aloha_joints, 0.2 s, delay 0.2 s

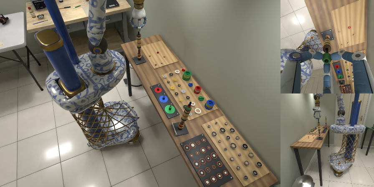R joints 34 8 47 119 -7 57 81, 409 61 1075, -1 0 -100, 44 -90 -1, 23, tips 0 -21 133, 16 9 132, -17 9 132. Torso joints 587. Base. Camera -251 -774 1760, 37 46 -81, 77 -63 -1
[0.590, 0.141, 0.815, 2.073, -0.115, 0.987, 1.406, 0.16, 0.000, -0.021, 0.133, 0.016, 0.009, 0.132, -0.017, 0.009, 0.132, 0.587, 0.000, 0.000, 0.000]

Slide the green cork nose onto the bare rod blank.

[0.561, 0.192, 0.799, 2.113, -0.165, 0.912, 1.453, 0.05, 0.000, -0.017, 0.131, 0.011, 0.007, 0.129, -0.011, 0.005, 0.129, 0.587, 0.000, 0.000, 0.000]
